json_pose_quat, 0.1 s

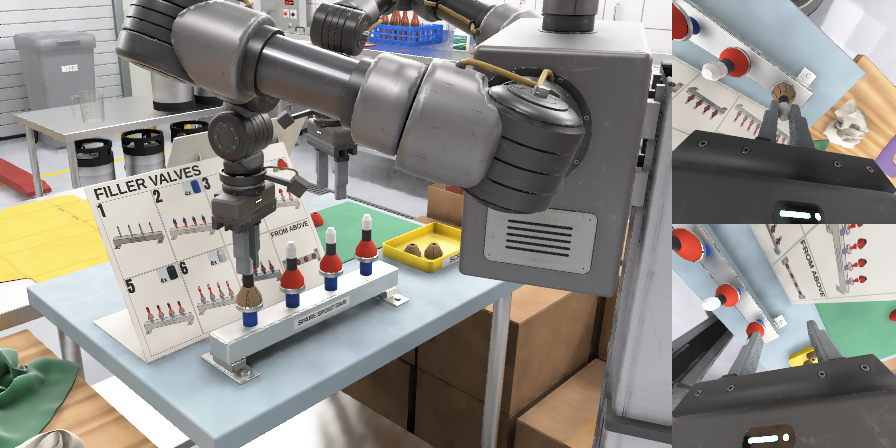R 447 -212 210, 1 0 -100, 75 -66 0, 62. L 481 59 164, 0 0 -100, 6 100 0, 16. Base. Camera -2 928 615, 34 -87 -36, -93 -36 0
{"right": {"position": [0.447, -0.212, 0.210], "rotation": [0.001, 0.911, 0.412, 0.002], "gripper": 0.062}, "left": {"position": [0.481, 0.059, 0.164], "rotation": [0.000, -0.031, -1.000, -0.001], "gripper": 0.016}, "base": [0.000, 0.000, 0.000]}

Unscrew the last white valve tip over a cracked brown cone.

{"left": {"position": [0.482, 0.059, 0.164], "rotation": [-0.001, 0.216, -0.976, 0.003], "gripper": 0.008}}
